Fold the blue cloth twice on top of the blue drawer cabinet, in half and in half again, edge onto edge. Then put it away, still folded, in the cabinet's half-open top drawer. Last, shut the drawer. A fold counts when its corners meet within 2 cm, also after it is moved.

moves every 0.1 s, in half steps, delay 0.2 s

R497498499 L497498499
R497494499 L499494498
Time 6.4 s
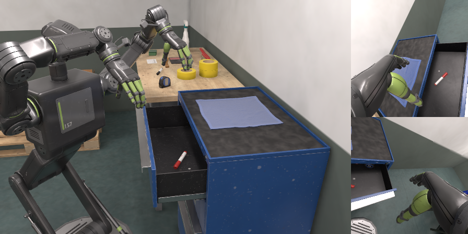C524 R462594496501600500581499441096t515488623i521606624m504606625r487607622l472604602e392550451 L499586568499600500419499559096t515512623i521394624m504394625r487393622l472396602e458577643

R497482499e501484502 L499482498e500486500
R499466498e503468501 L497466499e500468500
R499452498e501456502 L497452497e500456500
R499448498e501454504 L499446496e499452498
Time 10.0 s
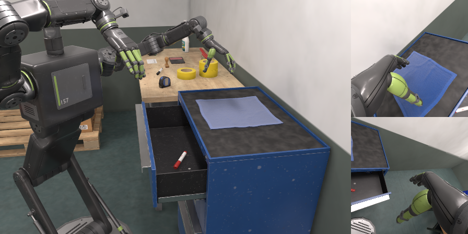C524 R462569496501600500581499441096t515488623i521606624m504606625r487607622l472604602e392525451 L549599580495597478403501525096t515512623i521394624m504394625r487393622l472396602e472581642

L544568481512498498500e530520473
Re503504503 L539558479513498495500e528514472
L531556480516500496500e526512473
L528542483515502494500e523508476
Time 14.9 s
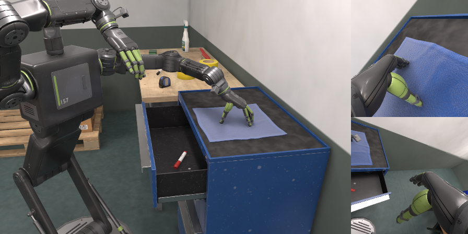C524 R462569496501600500581499441096t515488623i521606624m504606625r487607622l472604602e392525451 L563643546501600499403502522096t515513623i521394624m504393625r487393622l472396602e494594615

R559552514507482495500t500513501i500486501m500488500r500488500 L507450495508512493500t500487501i500514501m500512500r500512500
R573564517509478495500t500513500i500489500m500488500r500488500l501494503 L518450491509514490500t499489500i500511500m500512500r500512500l501506503
R574564519508480493500t500512500i500489500m500488500r500488500l501491503 L525466486511518489500t499490500i500511500m500512500r500512500l501509503
R574564521508480493500t500512500i500489500m500488500r500488500l501490502 L532480483512520487500t500489500i500511500m500512500r500512500l501510502
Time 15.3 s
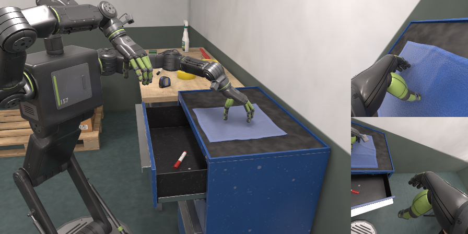C524 R471577498502600503586500448078t515501624i521592626m504594625r488594622l472596607e397529450 L565636545505600503404504528077t516499625i521408626m504405625r488405622l472404607e494593614

R572564522506480493500t500512500i500489500m500488500r500488500l500488501 L539490483514520486500t500489500i500511500m500512500r500512500l500511501
R574564521508480493500t500511500i500489500m500488500r500488500l500488500 L540494482514522486500t500491500i500511500m500512500r500512500l500513500
R574564519508480493500t500502500i500498500m500499500r500494500l500493500 L542496482514522486500t500491500i500505500m500505500r500505500l500506500
R574564519508478493500t501513498i500492499m500497499r500496500l500494500 L544498481514520486500t500498500i500504500m500505500r500504500l500505500
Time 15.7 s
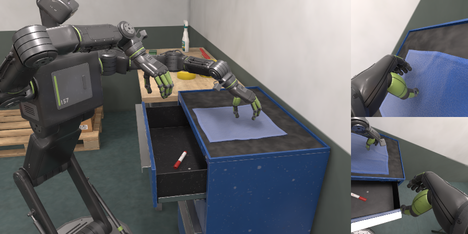C524 R488591503505600508592498461049t515515624i521578626m504579625r488579622l473582609e409539450 L573633542515598511410508543049t515486625i521422626m504421625r488421622l473417609e497593609

R574564519507478491500t500503500i500497500m500497500l500497500e544558515 L543498479514520486500t500497500i500502500l500503500
R574564521507480491500t500501500m500498500e547574516 L542498480513522484500t501490498i500508499m500504500e511496462
R574562521507480491500t501511498i500493499m500495500e553602514 L542496482511522485500t500499500i500501500m500501500
R574562521508480493500t500499500i500501500m500499500e548610518 L543496484512522487500t500501500
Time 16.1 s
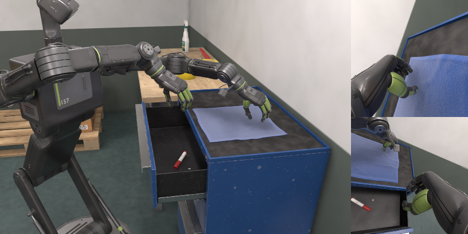C524 R504606507508599514597496477034t515524624i521572625m504574625r488573622l473575609e419551452 L584634538526595518419511558038t515480625i521427626m504427625r488427622l473425609e499593601

R575564518508480493500i500502500m500499500 L542498482514520486500
R575564518508480493500t499493501 L542498482514520486500
R571564518508480493500 L540500482514522486500
R559556514506488493500 L537504484512520487500
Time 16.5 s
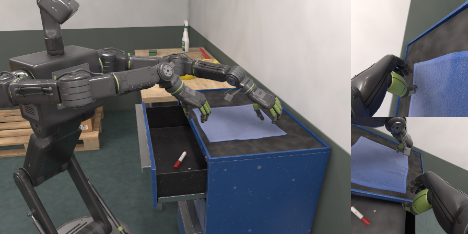C524 R519618511509598520599493489032t515525624i521571625m504572625r488573622l473575609e429572457 L593634535537590522429512569035t515478625i521428626m504428625r488427622l473425609e501592592

R544548509502496495500 L531508486510516488500
R536544505 L518518491507510491500
R529542504 L507528495505506496500
R516526502 L499520498
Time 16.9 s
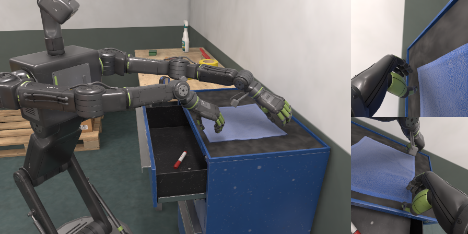C524 R534633515510596525600490499036t515522624i521572625m504572625r488573622l473575609e434584468 L604635531549584524442511581036t515479625i521428626m504428625r488427622l473425609e502593581

R503506501
L494496500499500498500
hold
hold
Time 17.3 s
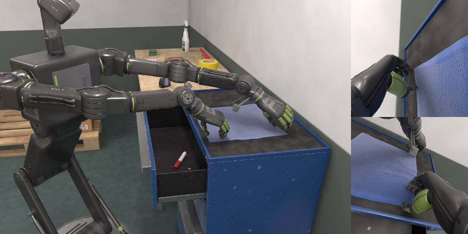C524 R537638515510596524599490499036t515522624i521572625m504572625r488573622l473575609e436589476 L605639531550583524443511582036t515479625i521428626m504428625r488427622l473425609e502595577

hold
L494496500
R494496500
R491494499 L489494500
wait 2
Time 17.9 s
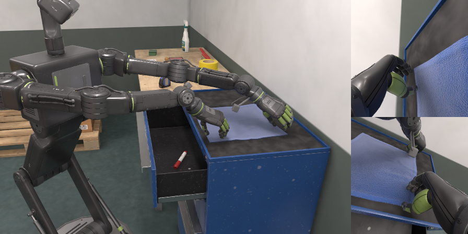C524 R537638515510596524599490499036t515522624i521572625m504572625r488573622l473575609e436589476 L605639531550583524444511582036t515479625i521428626m504428625r488427622l473425609e502595577

hold
R494506500 L496506500
R494514500 L496514500
R496518500 L494518500
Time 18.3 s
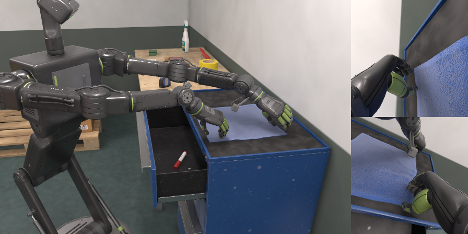C524 R537638515510596524599490498036t515522624i521572625m504572625r488573622l473575609e436589475 L604639531550583524444511582036t515479625i521428626m504428625r488427622l473425609e502595578

R496518500 L494516500
R494510500 L494508500
hold
hold
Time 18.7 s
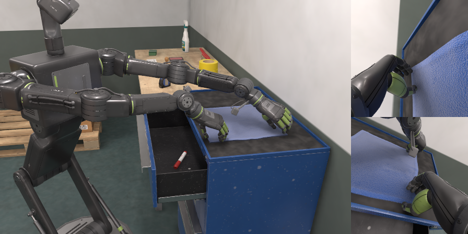C524 R537641515510596525599490499036t515522624i521572625m504572625r488573622l473575609e436591475 L605642530550583523444511582036t514479624i521428626m504428625r488427622l473425609e502597577

Lt503501500
Rt500505500i500495500m500495500r500495500l500495500 Lt503495500i500506500m500505500r500505500l500505500
R497502499 L493504505
R500504500501498497500i500495500m500495500r500495500l500495500 L491502505t502496500i500506500m500505500r500505500l500505500
R500504500500498496500t500504500i500495500m500495500r500495500l500495500 L490502506t502496500i500506500m500505500r500505500l500505500
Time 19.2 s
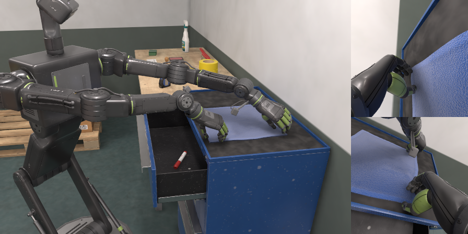C524 R537642515510596524599490499031t515524624i521570625m504570625r488571622l473572609e436591476 L604643530550583524444511582031t513477624i521430626m504430625r488429622l473428609e502597576

Ri500495500m500495500r500495500l500495500 L489502504t502497500i500506499m500505500r500505500l500505500
R498504501499500498500t500504500i500495500m500495500r500495500l500495500 L490502506t502497501i500507500m500505500r500505500l500505500
R500504500499500496500t499504500i500495500m500495500r500495500l500495500 L490502506t502497501i500506500m500505500r500505500l500505500
R497504499499498496500t499504500i500495500m500495500r500495500l500495500 L490502506t501496500i500506500m500505500r500505500l500505500
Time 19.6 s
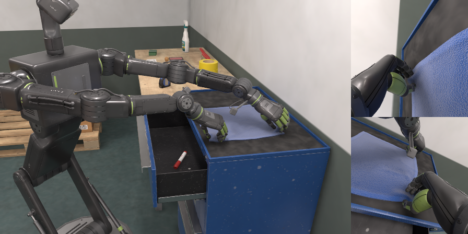C524 R538642515513596524599487500021t516528624i521563625m504564625r488565622l472566609e436592476 L603643531551583523444511582020t513472624i521437625m504437625r488436622l472434609e502597579

R497504499t499504500i500494500m500495500r500495500l500495500 L490504506t501495500i501507499m500505500r500505500l500505500
R499504498501498497500t499504500i500494500m500495500r500495500l500495500 L490504508t501495500i501507499m500505500r500505500l500505500
R500504500t500504500i500494500m500495500r500495500l500495500 L490504508t501496500i500507500m500505500r500505500l500505500
R498504501501500497500t500504500i500494500m500495500r500495500l500495500 L490504506t501495500i500506500m500505500r500505500l500505500
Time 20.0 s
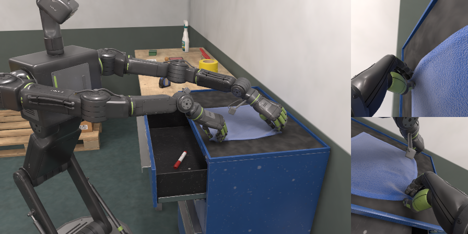C524 R539642515515596524599485501010t515533624i521557626m504559625r488559622l472560609e436592476 L602642532551583523444512582008t514467624i521443626m504443625r488442622l472440609e502597582

R497506499499500498500t500505500i500493499m500495500r500495500l500495500 L488504507t501495500i500501499m500506500r500506500l500505500
R497506499499498498500t500506500i500493498m500495500r500495500l500495500 L488504509t501494500m500506500r500506500l500505500
R497506499499498498500t500507499m500495500r500495500l500495500 L490506508t501492499m500506499r500506500l500505500
Rt500503499m500494500r500495500 Lt501493499i500504499m500503498
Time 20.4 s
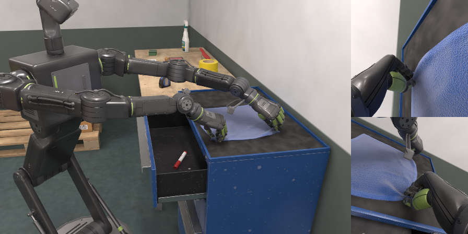C524 R539642515517596524598482502004t516534625i521552626m504553625r488553622l472553609e436592476 L601642533551583523444512582003t514464625i521445627m504448627r487449622l472447609e502597585

R496502500499500498500t500506498i499497499m500499499r500496500 L494500502t502484494i499512496m501507496
R494478496499500492500t501519494i498491496m500496497r500497500l501499500 L496476500493500498500t504472487i499519493m501511494
R491450493498498484500t503531487i498484493m501494495 L499448496485502493500t505464481i498523490m501514493
R488428492498496477500t504538482i498479491m501491495e487478449 L498426494480504488500
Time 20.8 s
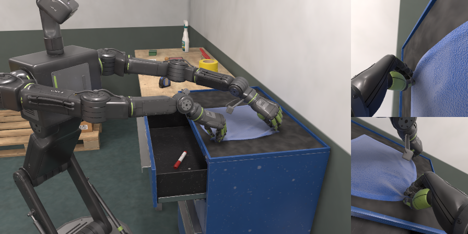C524 R540641515519595523598480503002t515534625i521551626m504551626r488548622l472549609e436592476 L600642534551583523444512582001t514462625i521444626m504448627r487453622l472451609e501597587

R487420494498496477500e488484457 L495420493479504489500e500482523
R489422494496496478500i500478490m500490495e490482468 L495424493479502489500e499484520
R491422493496496478500 L499426492480502488500e499486513
R493414492497496480500 L500418489481502490500t504465482i496522490e500484506
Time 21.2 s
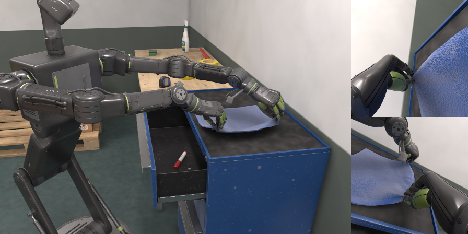C524 R539626513533592522594465506000t516537625i521551626m505552625r488547622l473549609e433588465 L601628532557582509447528580000t515460625i523445626m502450626r488454622l472451609e501595593

R492402490498496484500 L501404487482504492500e500478500
R491394488499496485500 L499396487484504491500e505476492
R491390488497496486500e491440493 L499394487484502491500e506472489
R492390490497498486500 L499396485484502491500t504465482
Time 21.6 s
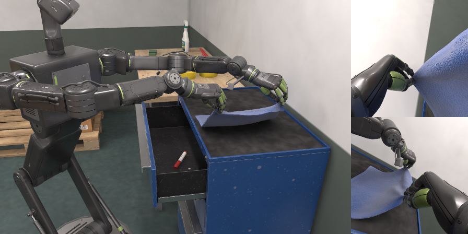C524 R539607511545587520588453509000t516538625i522552626m503552625r488547622l473549609e431581459 L602609529563578497451542576000t516460625i524445626m502450626r488454622l472451609e501591596

R492390490499498485500 L499394487484502491500
R492390490499496485500 L501394487484502491500
R493392488497496486500 L501396485484502491500
R493392488496498484500 L501396485486502490500
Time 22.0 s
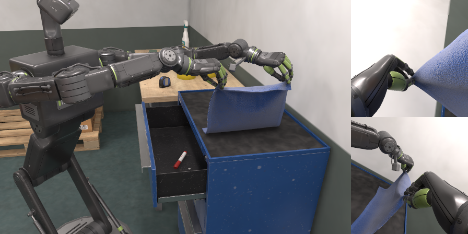C524 R539583509553582520582444512000t516538625i522552626m503552626r488547622l473549609e428568457 L604587526567573487455554571000t516460624i524445627m502451626r488454622l472451609e501584594

R492400490499498485500e487450511 L499402487486502492500
R492436495e492462512 L497438493492500495500
R495476498500500496500 L495478498497500497500
R497498499499500498500
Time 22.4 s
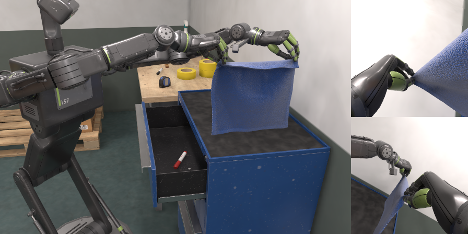C524 R538561507561577520576436515000t516538625i522552626m503552626r488547622l473549609e425558457 L605566522571567478459564565000t516459624i524445627m502451626r488454622l472451609e502577587

R496500501 L498500501
hold
hold
hold
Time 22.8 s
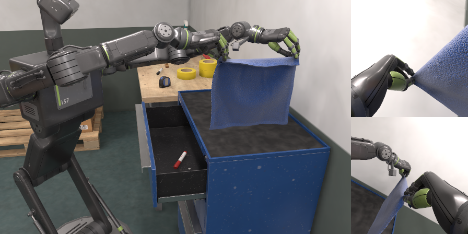C524 R538561507561576520575436515000t516538625i522552626m503552626r488547622l473549609e425556458 L605566523571567478460564565000t516459624i524445627m502451626r488454622l472451609e502576586

hold
hold
hold
hold
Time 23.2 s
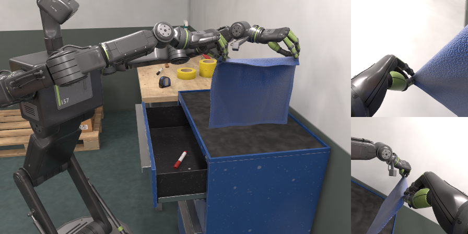C524 R538560507562576520575436515000t516538625i522552626m503552626r488547622l473549609e424556458 L605565522571567478460564565000t516459624i524445627m502451626r488454622l472451609e502576586

hold
hold
hold
hold
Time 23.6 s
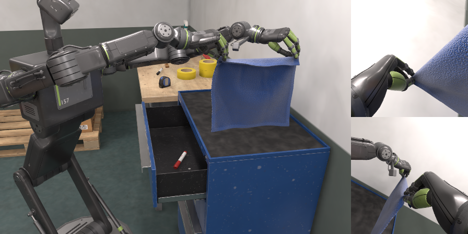C524 R538560507562576520575436515000t516538625i522552626m503552626r488547622l473549609e424556458 L605565522571567478460564565000t516459624i524445627m502451626r488454622l472451609e502576586

hold
hold
hold
hold
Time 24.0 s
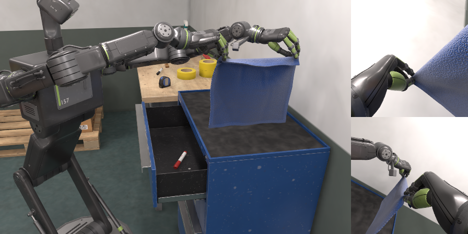C524 R538560507562576520575436515000t516538625i522552626m503552626r488547622l473549609e424556458 L605565522571567478460564565000t516459624i524445627m502451626r488454622l472451609e502576586

hold
hold
hold
hold
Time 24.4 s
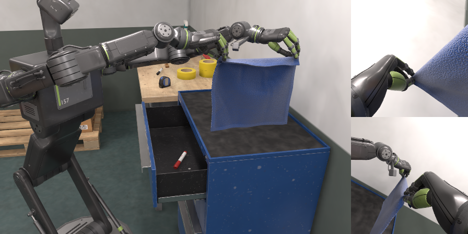C524 R538560507562576520575436515000t516538625i522552626m503552626r488547622l473549609e424556458 L605565522571567478460564565000t516459624i524445627m502451626r488454622l472451609e502576586

hold
hold
hold
hold
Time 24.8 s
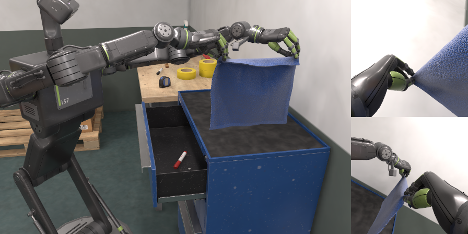C524 R538560507562576520575436515000t516538625i522552626m503552626r488547622l473549609e424556458 L605565522571567478460564565000t516459624i524445627m502451626r488454622l472451609e502576586

hold
hold
hold
hold
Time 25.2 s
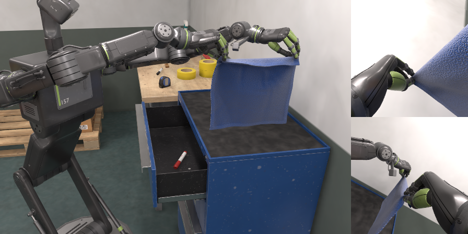C524 R538560507562576520575436515000t516538625i522552626m503552626r488547622l473549609e424556458 L605565522571567478460564565000t516459624i524445627m502451626r488454622l472451609e502576586

hold
hold
hold
hold
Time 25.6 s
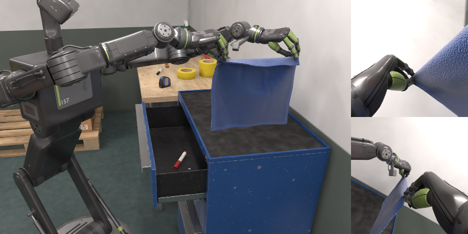C524 R538560507562576520575436515000t516538625i522552626m503552626r488547622l473549609e424556458 L605565522571567478460564565000t516459624i524445627m502451626r488454622l472451609e502576586

hold
hold
hold
hold
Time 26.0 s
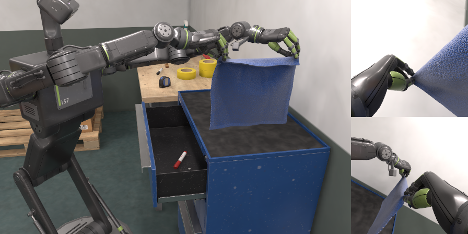C524 R538560507562576520575436515000t516538625i522552626m503552626r488547622l473549609e424556458 L605565522571567478460564565000t516459624i524445627m502451626r488454622l472451609e502576586

hold
hold
hold
hold
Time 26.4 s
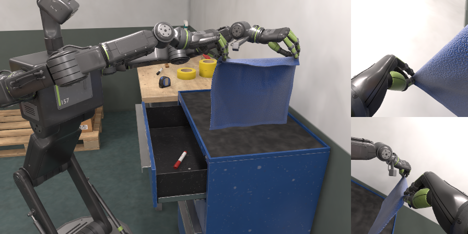C524 R538560507562576520575436515000t516538625i522552626m503552626r488547622l473549609e424556458 L605565522571567478460564565000t516459624i524445627m502451626r488454622l472451609e502576586

hold
hold
hold
R491522527501498502500 L491520527500494506500
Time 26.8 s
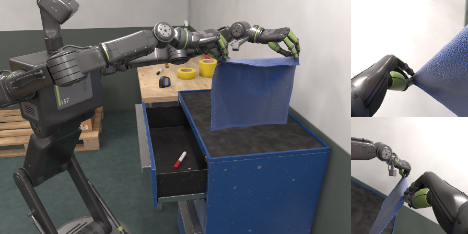C524 R538560507562576520575436515000t516538625i522552626m503552626r488547622l473549609e424556458 L605565522571567478460564565000t516459624i524445627m502451626r488454622l472451609e502576586

R487548556501496502500 L487544556500490511500
R485560572501494502500 L487556571501488513500
R484556570501494502500 L486554570501488515500e491516555
R484562564501492502500 L485558561502488516500
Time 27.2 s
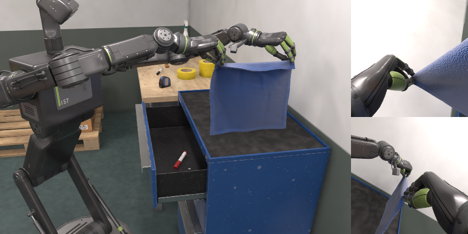C524 R537567515560577521575436516000t516538625i522552626m503552626r488547622l473549609e426557459 L604572530569570482453562563000t516459624i524445627m502451626r488454622l472451609e501579593

R485564555501492504500 L487560554503486518500
R486568553501492504500 L490564551502484521500
R487570550501490504500 L491566550502484521500
R488572552501490504500 L491568550502484521500
